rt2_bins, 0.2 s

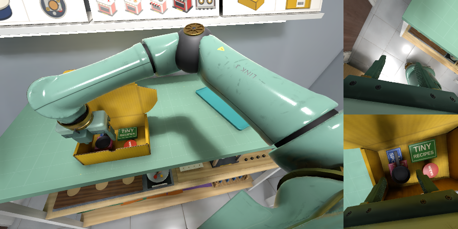R 508 24 68, 20 -8 -98, -37 -93 0, 73. L 408 425 130, 21 0 -98, 0 -100 -1, 70. Base. Head -32 46. Camera 172 -42 437, 59 -37 -72, -52 -85 0

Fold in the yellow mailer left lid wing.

0 128 124 161 129 129 130 87 128 128 128 128 128 128 92 128 128 128 128 128
